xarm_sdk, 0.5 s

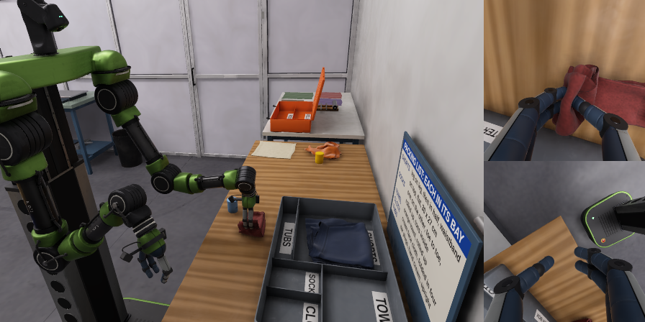R 421 -234 192, 0 0 -100, -91 42 0, 30, tips 0 -24 145, 12 23 147, -12 23 146. L 581 217 51, 1 -21 -98, -5 98 -21, 2, tips 0 16 145, 12 -3 148, -12 -5 146. Base. Camera 839 -819 849, -23 88 -42, 97 24 -5
right.set_servo_cartesian([421.0, -233.9, 192.3, -179.8, 0.0, -114.5])
right.set_gripper_position(204)
right.move_thumb(0.0, -24.3, 145.3)
right.move_index(11.5, 23.2, 146.6)
right.move_middle(-11.5, 23.0, 146.4)
left.set_servo_cartesian([581.2, 217.4, 51.2, -167.7, 0.0, -177.1])
left.set_gripper_position(15)
left.move_thumb(0.0, 15.5, 144.6)
left.move_index(11.5, -3.1, 147.9)
left.move_middle(-11.5, -4.6, 146.4)
base.move(0.0, 0.0, 0.0)

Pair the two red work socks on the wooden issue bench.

right.set_servo_cartesian([421.0, -233.8, 192.3, -179.8, -0.1, -114.5])
right.move_thumb(0.0, -24.5, 145.3)
right.move_index(11.5, 23.8, 146.4)
right.move_middle(-11.5, 23.7, 146.5)
left.set_servo_cartesian([579.8, 243.3, 56.9, -146.9, 0.1, -177.1])
left.set_gripper_position(0)
left.move_thumb(0.0, -9.5, 132.0)
left.move_index(11.5, 19.5, 135.6)
left.move_middle(-11.5, 14.2, 136.2)
base.move(0.1, 0.1, 0.0)
